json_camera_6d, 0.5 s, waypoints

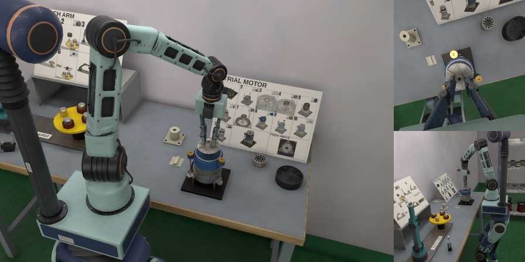R 43 29 1313, -3 78 63, 96 20 -20, 23. Base. Camera 1057, 3 -78 -63
{"arm": {"position": [0.043, 0.029, 1.313], "rotation": [0.279, -0.599, 0.750, 0.960, 0.196, -0.201], "gripper": 0.023}, "base": [0.000, 0.000, 0.000]}

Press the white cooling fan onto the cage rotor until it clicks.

{"arm": {"position": [0.043, 0.034, 1.317], "rotation": [0.279, -0.602, 0.748, 0.960, 0.201, -0.196], "gripper": 0.012}, "base": [-0.001, 0.000, 0.000]}
